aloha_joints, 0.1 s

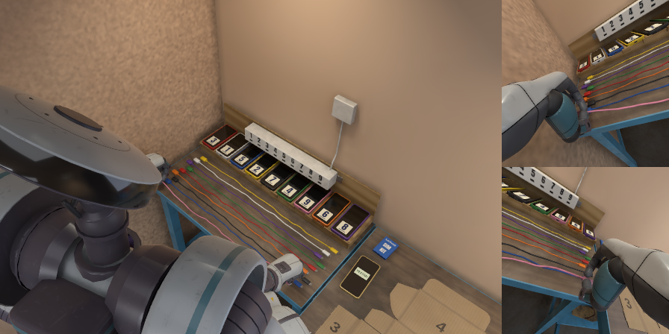R joints -1 36 -36 137 -25 -91 76, 396 -196 42, 17 -6 -98, 85 -50 17, 0, tips 24 44 133, 27 70 136, 9 54 88. L joints 4 25 8 113 31 -60 -3, 584 368 41, 18 -5 -98, -98 10 -19, 0, tips 24 -48 133, 28 -66 136, 9 -54 86. Torso joints 554. Base. Camera -198 -361 1177, 62 29 -72, 41 -91 -1
[0.061, 0.445, 0.134, 1.972, 0.545, -1.041, -0.045, 0.00, 0.024, -0.048, 0.133, 0.028, -0.066, 0.136, 0.009, -0.054, 0.086, -0.018, 0.633, -0.637, 2.384, -0.433, -1.597, 1.322, 0.00, 0.024, 0.044, 0.133, 0.027, 0.070, 0.136, 0.009, 0.054, 0.088, 0.554, 0.000, 0.000, 0.000]

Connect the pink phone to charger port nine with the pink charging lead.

[0.063, 0.433, 0.139, 1.992, 0.518, -1.063, -0.017, 0.00, 0.024, -0.051, 0.132, 0.029, -0.062, 0.134, 0.009, -0.054, 0.087, -0.011, 0.600, -0.640, 2.385, -0.469, -1.649, 1.326, 0.00, 0.025, 0.051, 0.130, 0.029, 0.064, 0.133, 0.009, 0.054, 0.088, 0.554, 0.000, 0.000, 0.000]
